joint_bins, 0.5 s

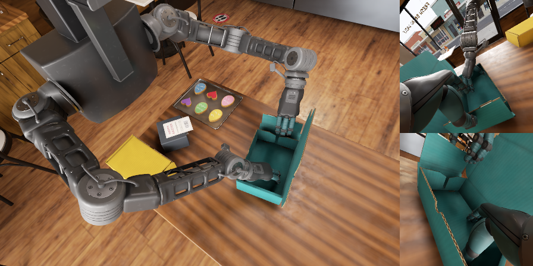R joints 85 12 -114 81 63 -32 42, 562 89 16, 1 1 -100, 68 73 1, 96, tips 15 -12 123, 21 104 125, 4 106 125, -13 107 121. L joints 33 49 -23 98 88 -79 -45, 540 259 144, 4 -9 -99, -34 93 -10, 54, tips 16 -10 124, 21 -79 126, 4 -79 125, -13 -80 122. Torso joints 324. Base. Camera 698 -239 839, -45 36 -82, 77 63 -14

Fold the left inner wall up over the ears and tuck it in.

128 128 128 128 128 128 128 255 128 128 128 128 128 128 128 128 128 128 128 128 72 132 191 111 199 142 62 134 128 128 128 128 128 128 128 128 128 128 128 128 128 128 128 128
